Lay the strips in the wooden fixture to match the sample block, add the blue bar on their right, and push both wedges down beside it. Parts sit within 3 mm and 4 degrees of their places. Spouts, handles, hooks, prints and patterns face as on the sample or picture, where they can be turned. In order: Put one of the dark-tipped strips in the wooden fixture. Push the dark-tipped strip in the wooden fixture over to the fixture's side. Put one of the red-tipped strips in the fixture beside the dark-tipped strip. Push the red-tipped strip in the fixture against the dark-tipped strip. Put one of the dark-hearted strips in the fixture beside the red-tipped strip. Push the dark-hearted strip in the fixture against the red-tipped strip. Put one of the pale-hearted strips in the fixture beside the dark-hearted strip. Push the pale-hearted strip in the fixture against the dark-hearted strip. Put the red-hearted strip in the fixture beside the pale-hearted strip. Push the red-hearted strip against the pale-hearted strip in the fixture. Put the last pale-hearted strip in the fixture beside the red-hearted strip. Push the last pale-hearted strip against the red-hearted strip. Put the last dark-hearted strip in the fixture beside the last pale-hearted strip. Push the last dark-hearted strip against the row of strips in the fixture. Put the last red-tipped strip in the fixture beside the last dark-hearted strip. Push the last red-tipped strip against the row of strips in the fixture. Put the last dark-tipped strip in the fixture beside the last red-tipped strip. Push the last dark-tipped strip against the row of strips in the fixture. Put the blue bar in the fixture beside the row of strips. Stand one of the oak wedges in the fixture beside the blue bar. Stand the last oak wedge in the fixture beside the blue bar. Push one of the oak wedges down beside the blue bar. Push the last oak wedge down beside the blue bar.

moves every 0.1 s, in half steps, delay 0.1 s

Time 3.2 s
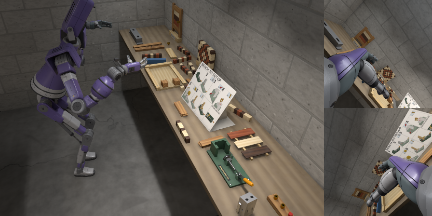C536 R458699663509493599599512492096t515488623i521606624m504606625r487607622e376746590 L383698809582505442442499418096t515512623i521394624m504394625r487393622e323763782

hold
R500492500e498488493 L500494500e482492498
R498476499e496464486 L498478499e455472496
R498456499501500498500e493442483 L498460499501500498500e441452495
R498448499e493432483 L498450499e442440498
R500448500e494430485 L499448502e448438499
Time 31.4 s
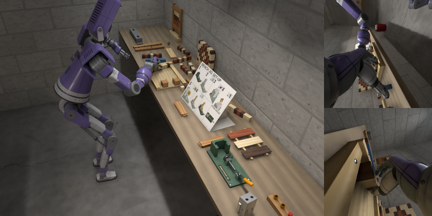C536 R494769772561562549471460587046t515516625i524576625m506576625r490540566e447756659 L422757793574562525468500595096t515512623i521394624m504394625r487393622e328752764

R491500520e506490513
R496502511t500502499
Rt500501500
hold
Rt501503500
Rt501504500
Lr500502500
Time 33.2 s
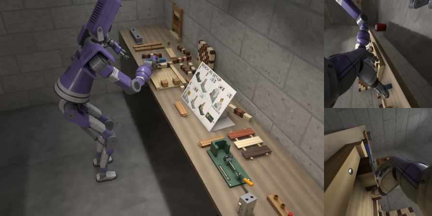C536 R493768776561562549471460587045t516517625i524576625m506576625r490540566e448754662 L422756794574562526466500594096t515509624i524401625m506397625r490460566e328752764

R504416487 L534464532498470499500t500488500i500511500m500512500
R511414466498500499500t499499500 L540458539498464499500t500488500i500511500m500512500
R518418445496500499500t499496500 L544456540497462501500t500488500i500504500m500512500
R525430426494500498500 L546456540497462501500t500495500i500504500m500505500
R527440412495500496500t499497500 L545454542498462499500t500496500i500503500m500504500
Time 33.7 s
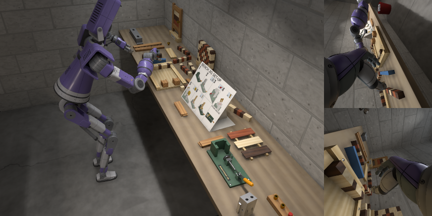C536 R495748770561563548471461587041t516520625i524576625m506576625r490540566e456749658 L431747803563563544442501582059t515491624i524418626m506416625r490460566e333750771

R530452404493500496500 L543454542500462500500t500497500i500503500m500502500
R532456399493500496500 L544456540500462500500t501480497i499510499m500511498r500500498
R532458399492500497500 L546458540498462499500t500499500i500501500m500501500r501500500
R532460397492500497500 L545456542498460499500i500498500e553466551
R531460394493500496500 L545454542498460499500t499509501r500500501
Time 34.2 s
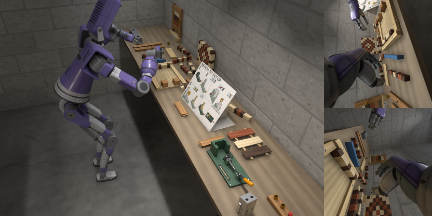C536 R503734745564563545470467589044t515518625i524576625m506576625r490540566e465742637 L442736815545564562418502557036t516477623i523426625m506425624r490460565e342742785

R527462393493500496500 L545456542497462501500i500498500
R521466393492500497500 L547456541499462502500
R517470392492500497500 L547456543500462500500
R511474390491500495500 L545458542498462499500e563438538
R506476386491500495500 L544456546498462499500e578456526
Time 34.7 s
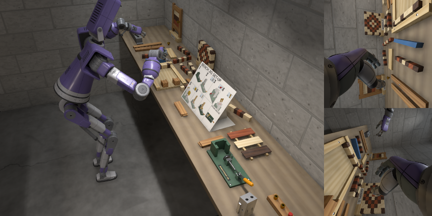C536 R509725717566563541469474591044t515517625i524576625m506576625r490540566e466733613 L453724826520565573403502525050t515486624i524421625m506421625r490460566e357727799

R502482387491500497500 L546456547498462499500e595478513
R497486387492500497500 L547458543498462499500e608492500
R490490385493500496500 L546458540497464501500e610494492
R485496387493502496500 L541462535499470502500
R479500386491502497500 L534472526500476500500
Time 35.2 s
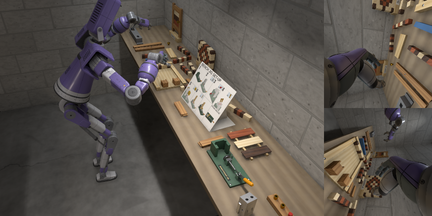C536 R509720686569563536467482593044t515517625i524576625m506576625r490540566e456722587 L463712839494567574401502490050t515486624i524421625m506421625r490460566e381720802

R475504386491500497500 L524480516500484500500
R474506407492498497500 L512490508500492500500
R477506431494498498500e420340450
R480506439494500498500e429348474
R480506426494502498500
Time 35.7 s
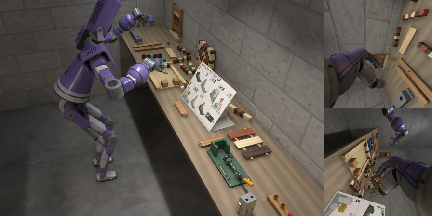C536 R503721661570563533466489594044t515517625i524576625m506576625r490540566e433694566 L468707843484567572403502477050t515486624i524421625m506421625r490460566e393717800

R476506408495502496500
R471508398493502496500 L501500498
R466510394493500496500e404500483
R466516398492500497500e414522486
R469526403492500497500e423536489
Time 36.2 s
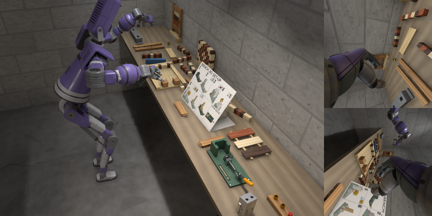C536 R497722637574562528468495595044t515517625i524576625m506576625r490540566e411679561 L468708843484567572403502477050t515486624i524421625m506421625r490460566e393717800

R476536427492498499500e449534494
R485542457
R495536484
R499520496
hold
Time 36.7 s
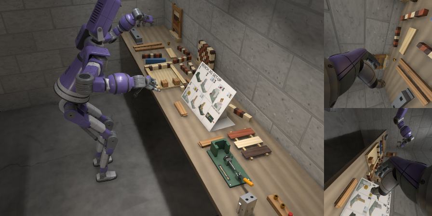C536 R491730621574561526467499594044t515517625i524576625m506576625r490540566e399686560 L468708843484567572403502477050t515486624i524421625m506421625r490460566e393717800

hold
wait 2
B500499500
B501497500
B501496500
B501494500
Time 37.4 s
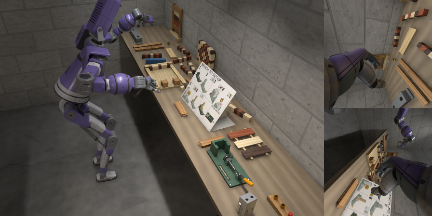C536 R492731620574562526467500594044t515517625i524576625m506576625r490540566e399686559 L468708843484567572403502477050t515486624i524421625m506421625r490460566e393717800

B502493500
B502491500
B503489500
B503488500
B503487500
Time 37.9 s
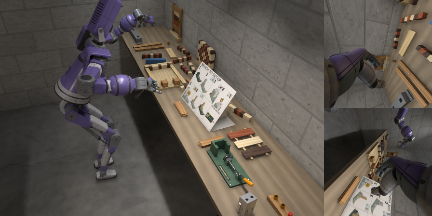C536 R494731617574562526467500594044t515517625i524576625m506576625r490540566e402686556 L470708839484567572403502477050t515486624i524421625m506421625r490460566e395717796

B503485500
B504483500
B505482500
B505481500
B505480500
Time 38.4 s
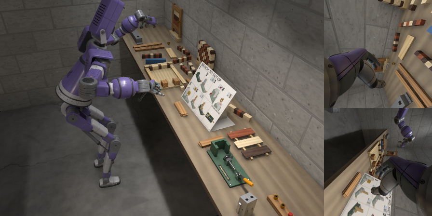C536 R498731610574562526467500594044t515517625i524576625m506576625r490540566e406686549 L475708832484567572403502477050t515486624i524421625m506421625r490460566e400717789

B505479500
B505477500
B506475500
B506474500
B506473500
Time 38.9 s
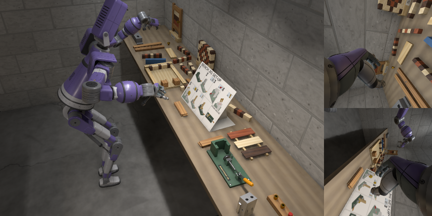C536 R505731600574562526467500594044t515517625i524576625m506576625r490540566e413686539 L481708822484567572403502477050t515486624i524421625m506421625r490460566e406717779

B507473500
B507471500
B507470499
B507468499
B508468500
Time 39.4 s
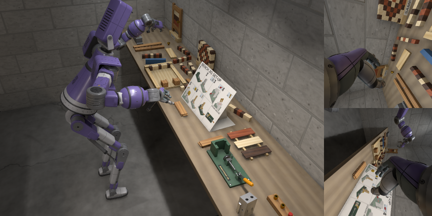C536 R513731587574562526467500594044t515517625i524576625m506576625r490540566e421686526 L490708809484567572403502477050t515486624i524421625m506421625r490460566e415717766

B508467500
B509466500
B509465500
B509463500
B508463500
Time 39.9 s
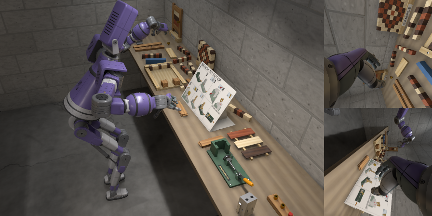C536 R523731571574562526467500594044t515517625i524576625m506576625r490540566e430686510 L500708794484567572403502477050t515486624i524421625m506421625r490460566e425717751

B509462500
B509462500
B509462500
B510461500
B510460500
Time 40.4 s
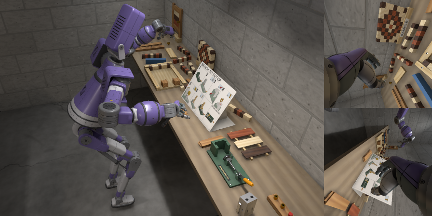C536 R534731554574562526467500594044t515517625i524576625m506576625r490540566e441686493 L511708776484567572403502477050t515486624i524421625m506421625r490460566e435717734

B510460500
B509459500
B510458500
B510458500
B510457499
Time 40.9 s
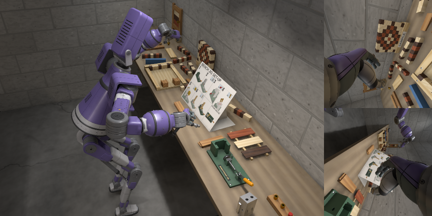C536 R545731535574562526467500594044t515517625i524576625m506576625r490540566e453686475 L522708758484567572403502477050t515486624i524421625m506421625r490460566e447717715

B510457499
B510458500
B511457500
B511457500
B510457500
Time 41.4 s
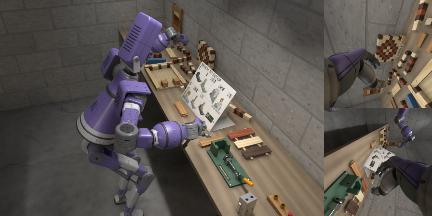C536 R558731516574562526467500595044t515517625i524576625m506576625r490540566e465686455 L535708738484567572403502477050t515486624i524421625m506421625r490460566e460717696

B510457500
B510457500
B511457500
B510458500
B510458500
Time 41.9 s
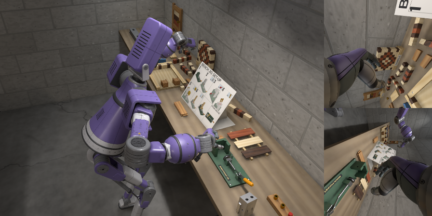C536 R570731496574562526467500595044t515517625i524576625m506576625r490540566e478686435 L547708718484567572403502477050t515486624i524421625m506421625r490460566e472717676

B510458500
B510458500
B510459500
B510459500
B509461499
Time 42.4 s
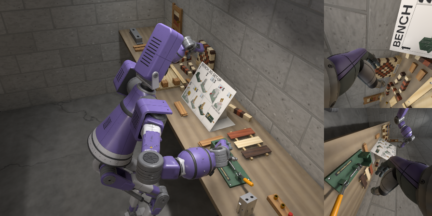C536 R582731477574562526467500595044t515517625i524576625m506576625r490540566e490686416 L559708699484567572403502477050t515486624i524421625m506421625r490460566e484717657

B509461499
B510461500
B509463500
B509463500
B509463500
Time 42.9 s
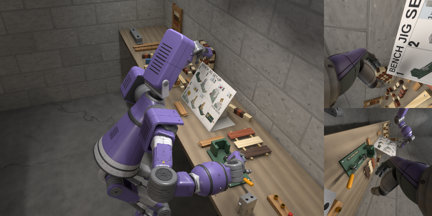C536 R594731459574562526468500595044t515517625i524576625m506576625r490540566e501686398 L571708681484567572403502477050t515486624i524421625m506421625r490460566e496717639

B509465500
B508466500
B508466500
B508467500
B508468500
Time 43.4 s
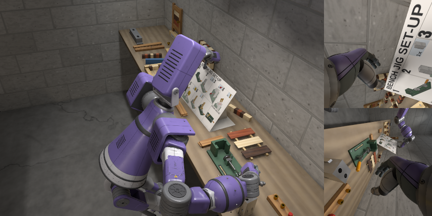C536 R604731443574562526468500595044t515517625i524576625m506576625r490540566e511686382 L581708665484567572403502477050t515486624i524421625m506421625r490460566e506717623

B507469500
B507471500
B507472500
B507472500
B506473500
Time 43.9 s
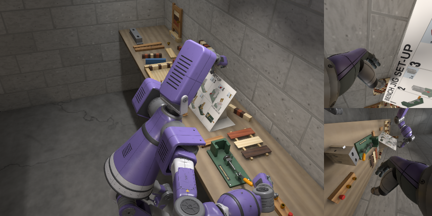C536 R612731429574562526468500595044t515517625i524576625m506576625r490540566e520686368 L590708651484567572403502477050t515486624i524421625m506421625r490460566e515717609

B506475500
B506476500
B505477500
B505479500
B505480499
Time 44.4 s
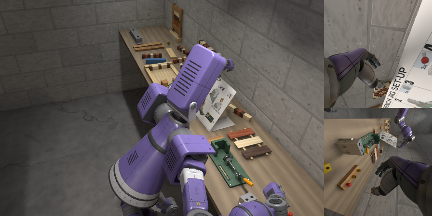C536 R620731417574562526468500595044t515517625i524576625m506576625r490540566e527686357 L597708640484567572403502477050t515486624i524421625m506421625r490460566e522717597

B504482499
B504483500
B504485501
B504486500
B503487500
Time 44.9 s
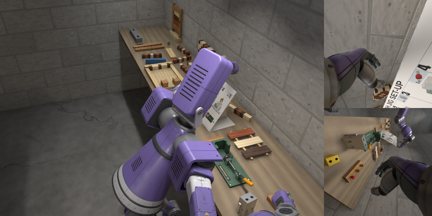C536 R625731409574562526468500595044t515517625i524576625m506576625r490540566e532686348 L602708631484567572403502477050t515486624i524421625m506421625r490460566e527717589

B502488500
B502490500
B502492500
R499500502 B502494500
B501495500
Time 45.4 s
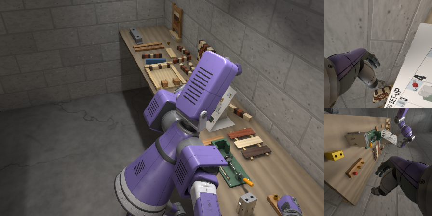C536 R628731404574562526468500595044t515517625i524576625m506576625r490540566e535686343 L606708626484567572403502477050t515486624i524421625m506421625r490460566e530717584

B501496500
hold
hold
hold
hold
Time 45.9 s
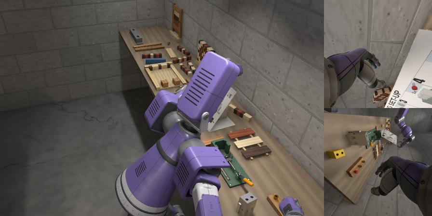C536 R629731402574562526468500595044t515517625i524576625m506576625r490540566e536686342 L607708625484567572403502477050t515486624i524421625m506421625r490460566e531717583

hold
hold
hold
L509496486500494500500
L518494470500486500500
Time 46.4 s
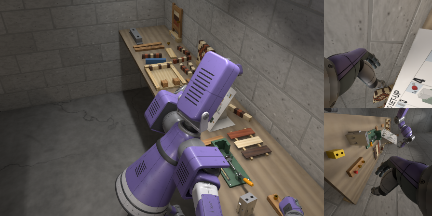C536 R629731402574562526468500595044t515517625i524576625m506576625r490540566e536686342 L607708625484567572403502477050t515486624i524421625m506421625r490460566e531717583

L536504455497478501500
L549518449497470501500
L558548454499470502500
L559574469500472500500
L554592489500478500500
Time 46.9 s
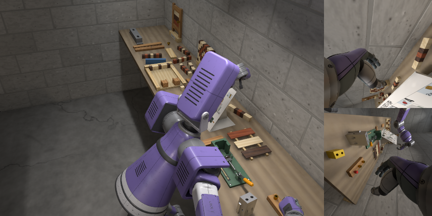C536 R629731402574562525468500595044t515517625i524576625m506576625r490540566e536686342 L616712615470568567409501458050t515486624i524421625m506421625r490460566e547718576

L549600499500482500500
L542602508500486500500
L540602511500488500500
L539600511500490500500
L535600509500490500500
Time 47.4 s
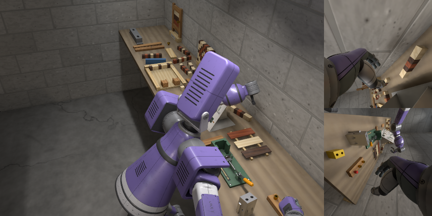C536 R629731402574562525468500595044t515517625i524576625m506576625r490540566e536686342 L628737614458568560418500443050t515486624i524421625m506421625r490460566e557724565

L527592509500494500500
L517586506501496498500
L509568503
L504550501
L501524503
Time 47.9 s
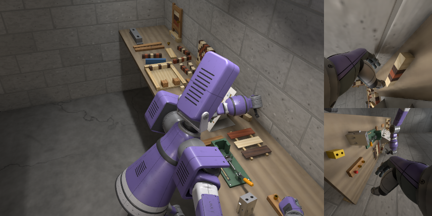C536 R629731402574562526468500595044t515517625i524576625m506576625r490540566e536686342 L634760616455568558421500438050t515486624i524421625m506421625r490460566e563727557

L500510500
hold
hold
L500512500t500496500i500503500m500503500
L498528499t500494500i500505500m500505500
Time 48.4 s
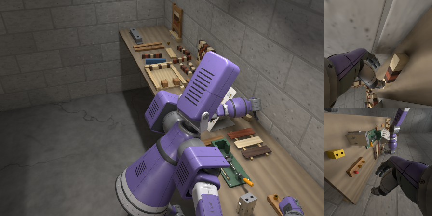C536 R629731402574562526468500595044t515517625i524576625m506576625r490540566e536686342 L634763616455568558421500438050t515486624i524421625m506421625r490460566e563728556

L498540499i500505500
L498540499497502501500t500495500i500505500m500505500
L500538500t500496500i500505500m500505500
L500530500500500500500t500496500i500505500m500505500
L500522500t500496500i500505500m500505500
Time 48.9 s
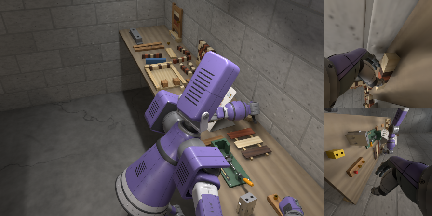C536 R629731402574562526468500595044t515517625i524576625m506576625r490540566e536686342 L634772616455568557421499439036t515479624i524428626m506428625r490460566e564730554

L500514500t500496500i500505500m500505500
L500508500t500496500i500505500m500505500
Lt500495500i500505500m500505500
Lt500495500i500506500m500505500
Lt500496499i500502499m500501499
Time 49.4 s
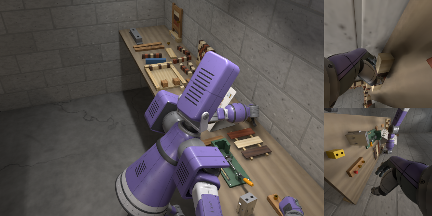C536 R629731402574562526468500595044t515517625i524576625m506576625r490540566e536686342 L634776616455568558421500439024t515474625i524435626m506435626r490460566e565731553

Lt501489497i499504498m500504498r500500498
Lt501482494i499507497m500506496r500500497
L500496500t502481494i499509497m500508496
L500480500i499510498m500509497r500500497
L500458500t501483495r500500497
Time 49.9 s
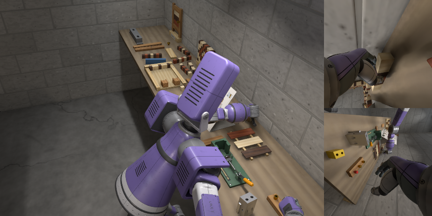C536 R629731402574562526468500595044t515517625i524576625m506576625r490540566e536686342 L634775616455568558421500439021t515472624i524436625m506435625r490460563e564731553

L500432500i498510497e490484524
L498412499r500499497
L499400497
L499394496
L498388493r500499497
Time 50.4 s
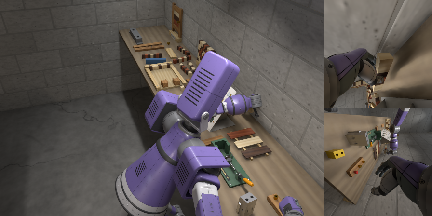C536 R629731403574562526468500595044t515517625i524576625m506576625r490540566e536686342 L633755615455568558421500439021t515472624i523436625m507436625r490459559e562727558

L496386494
L496386494
L494386494500502500500r500499499
L482386492500508500500
L470394490500516500500
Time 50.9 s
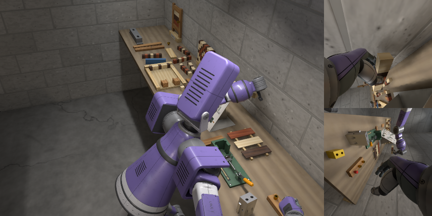C536 R629731402574562526468500595044t515517625i524576625m506576625r490540566e536686342 L632725614456569558420500440021t515472624i523436625m507436625r490458556e564716562

L454402491500522500500e462480544
L449418489499526502500
L456442492499524502500
L470466494500518500500
L484486499
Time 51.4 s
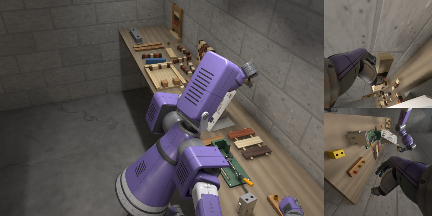C536 R629731402574562526468500595044t515517625i524576625m506576625r490540566e536686342 L622704611469568566409500458021t515472624i523436625m507436625r490457556e556712571

L494496500500502500500
hold
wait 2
B500501500
B500503500
B500505500
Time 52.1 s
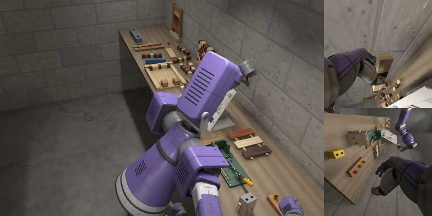C536 R629731403574562526468500595044t515517625i524576625m506576625r490540566e536686342 L620703611471569567409500459021t515472624i523436625m507436625r490457556e553713573

B500507500
B500510500
B500512500
B500514500
B501515500
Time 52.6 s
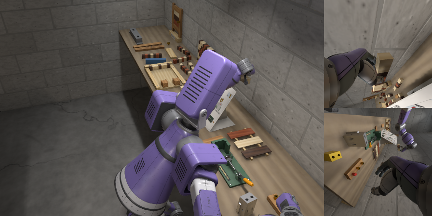C536 R627731407574562526468500595044t515517625i524576625m506576625r490540566e535686346 L619703616470569567409500459021t515472624i523436625m507436625r490457556e552713577

B501517500
B500519500
B500522500
B500524500
B501525500
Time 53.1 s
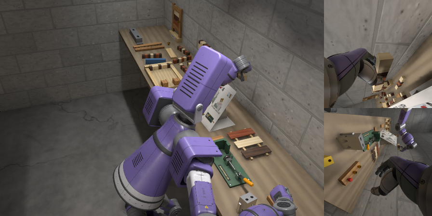C536 R624731417574562526468500595044t515517625i524576625m506576625r490540566e532686355 L616703625471568567409500459021t515472624i523436625m507436625r490457556e549713586

B501526500
B501528500
B500531500
B500532500
B500532500
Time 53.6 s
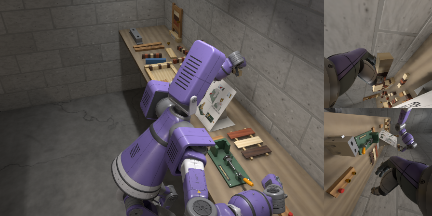C536 R620731431574562526468500595044t515517625i524576625m506576625r490540566e528686369 L611703640470569567409500459021t515472624i523436625m507436625r490457556e545713600

B501534500
B501536500
Li499509498m499510496 B501537500
B501538500
B501538501
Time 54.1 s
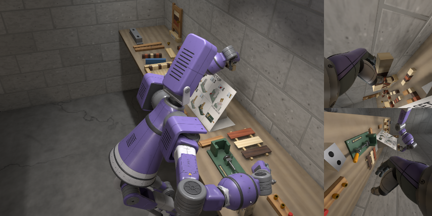C536 R614731449574562526468500595044t515517625i524576625m506576625r490540566e522686386 L606703657471569566409500459021t515472624i524436626m506436625r490457556e539713617

B500540501
B500540500
B501541500
B501540500
B501541500
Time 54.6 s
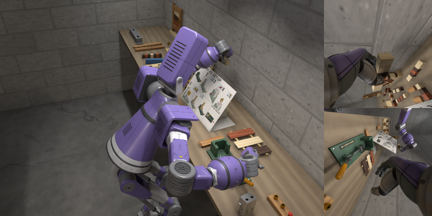C536 R608731469574562526467500595044t515517625i524576625m506576625r490540566e516686406 L599703678470569566409500459021t515472624i524436626m506436625r490457556e533713637

B501541500
B501542500
B501543500
B501542500
B500542500
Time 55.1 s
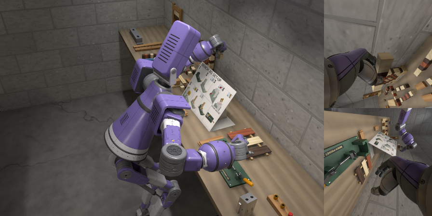C536 R601731490574562526467500595044t515517625i524576625m506576625r490540566e509686427 L593703699470569567409500459021t515472624i524436626m506436625r490457556e526713658

B500542500
B501542500
B501541500
B501541500
B501539500
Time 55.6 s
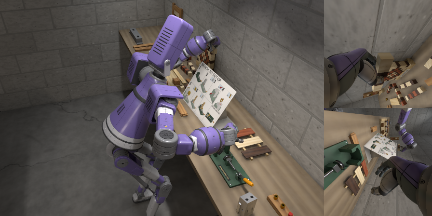C536 R595731511574562526467500595044t515517625i524576625m506576625r490540566e503686448 L586703719470569567409500459021t515472624i524436626m506436625r490457556e520713679

B501538500
B500538500
B500537500
B501536500
B501534500
